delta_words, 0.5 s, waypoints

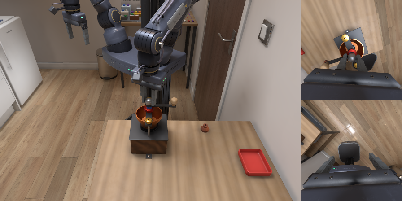R -341 372 971, 0 100 0, -79 0 61, 110. L -5 463 607, 0 100 0, -89 0 46, 29. Base. Camera 1500, 0 61 80, 100 0 0

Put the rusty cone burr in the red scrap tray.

R right 0 L right 1 up 13 tipaway 0 open 9 B500500500
